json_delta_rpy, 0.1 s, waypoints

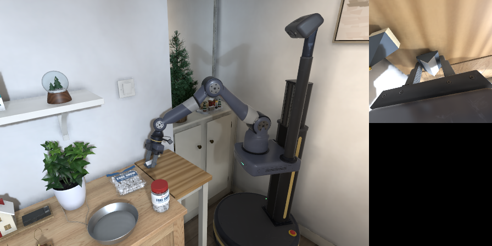R 700 53 19, 32 21 -93, -53 85 0, 47. Base. Camera 667 1070 648, -15 -92 -37, -99 17 -2

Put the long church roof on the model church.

{"arm": {"position": {"x": -0.4, "y": 0.0, "z": 16.0}, "rotation": {"roll": -0.1, "pitch": 0.1, "yaw": 0.6}, "grip": 0.34}, "base": {"forward": 0.4, "left": 0.7, "turn_left": 0.0}}
